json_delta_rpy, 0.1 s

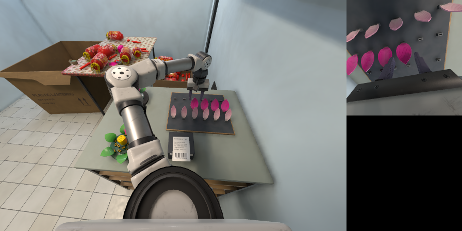R 773 -133 102, 0 -1 -100, 9 100 -1, 52. Base. Head 0 50. Camera 247 0 568, 64 0 -77, 0 -100 0

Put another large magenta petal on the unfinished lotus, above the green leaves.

{"arm": {"position": {"x": 0.1, "y": 0.0, "z": -0.9}}}
